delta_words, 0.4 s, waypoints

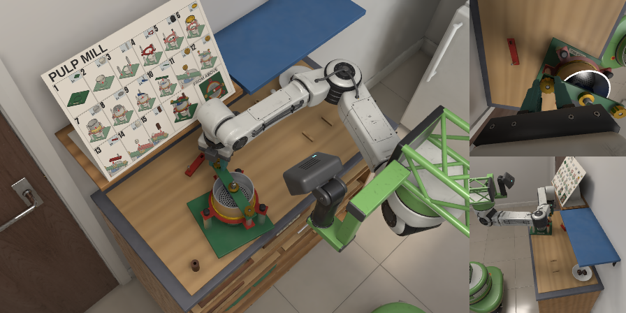R -43 1157 699, 0 100 1, 90 0 -44, 27. Base. Camera 1359, 0 85 53, 100 0 0

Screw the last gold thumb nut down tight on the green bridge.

R right 1 cw 5 close 27 B500500500
